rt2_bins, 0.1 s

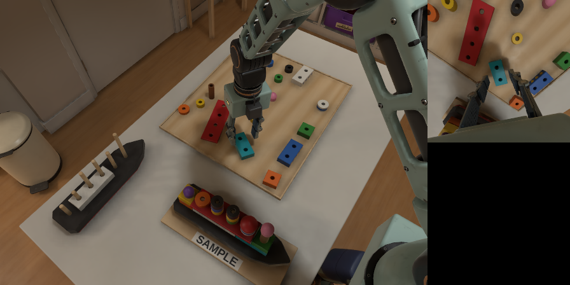R 464 -195 70, -1 0 -100, -54 -84 0, 54. Base. Camera 218 230 767, 35 -42 -83, -79 -61 -2

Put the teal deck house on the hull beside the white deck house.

0 127 128 123 128 128 128 155 128 128 128
